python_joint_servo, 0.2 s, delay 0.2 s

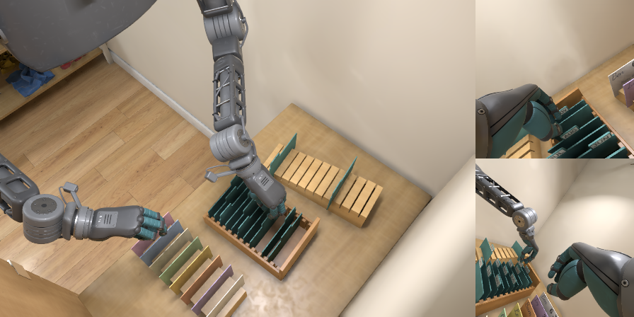R joints -41 18 5 127 77 -41 -69, 332 -177 300, 36 35 -86, 61 61 50, 10, tips 15 34 124, 24 59 125, 6 59 126, -10 40 66. L joints 1 14 -44 97 -23 -63 58, 443 63 170, 7 2 -100, -99 -8 -7, 8, tips 15 -35 124, 24 -59 125, 7 -59 125, -10 -40 66. Torso joints 748. Base. Camera 693 -222 1063, -40 33 -86, 71 70 -7
right.servo_j([-0.717, 0.321, 0.094, 2.222, 1.336, -0.718, -1.196])
right.gripper.move(0.010)
right.move_thumb(0.015, 0.034, 0.124)
right.move_index(0.024, 0.059, 0.125)
right.move_middle(0.006, 0.059, 0.126)
right.move_ring(-0.010, 0.040, 0.066)
left.servo_j([0.024, 0.246, -0.768, 1.685, -0.399, -1.101, 1.004])
left.gripper.move(0.008)
left.move_thumb(0.015, -0.035, 0.124)
left.move_index(0.024, -0.059, 0.125)
left.move_middle(0.007, -0.059, 0.125)
left.move_ring(-0.010, -0.040, 0.066)
torso.move(0.748)
base.move(0.000, 0.000, 0.000)

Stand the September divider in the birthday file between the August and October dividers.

right.servo_j([-0.717, 0.320, 0.093, 2.219, 1.338, -0.717, -1.200])
right.gripper.move(0.009)
right.move_thumb(0.015, 0.035, 0.124)
right.move_middle(0.006, 0.058, 0.125)
right.move_ring(-0.010, 0.040, 0.067)
left.servo_j([-0.055, 0.271, -0.710, 1.732, -0.390, -1.068, 0.994])
left.move_thumb(0.014, -0.035, 0.124)
left.move_middle(0.007, -0.058, 0.125)
torso.move(0.749)
